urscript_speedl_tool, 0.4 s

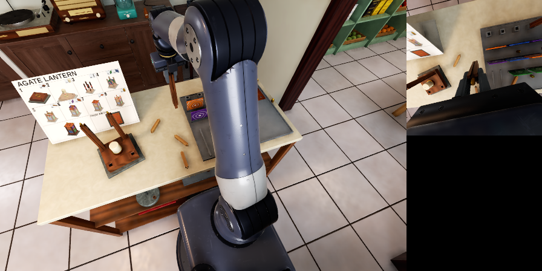R -127 471 575, -7 98 16, 90 0 44, 20. Base. Camera 757, 0 84 55, 100 0 0

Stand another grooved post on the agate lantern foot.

speedl(in_tool([-0.088, -0.224, -0.013, 0.03, -0.01, -0.11]), a=5)
rq_move(255)
set_base([0.000, 0.000, 0.000])
